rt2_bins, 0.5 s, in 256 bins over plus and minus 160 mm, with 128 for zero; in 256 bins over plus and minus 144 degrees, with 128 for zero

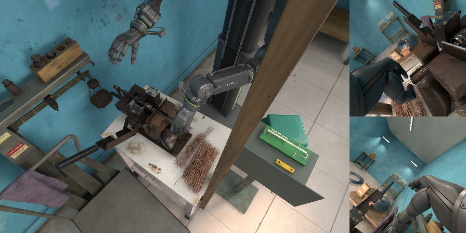R 539 -83 375, 64 19 -74, 71 21 67, 81, tips 13 -10 103, 18 89 104, 3 90 105, -11 90 102, -24 88 86. L 514 157 172, 2 -8 -100, -99 -14 -1, 9, tips 15 -24 91, 14 -55 92, 5 -36 61, -8 -33 53, -18 -33 49. Base. Camera 785 436 925, -34 -37 -87, -72 70 -2

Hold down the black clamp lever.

0 128 128 128 128 128 128 0 128 128 128 128 128 128 128 128 128 128 128 128 128 128 128 128 128 158 128 128 128 211 128 130 128 128 125 128 128 128 128 128 127 129 129 128 129 128 128 128
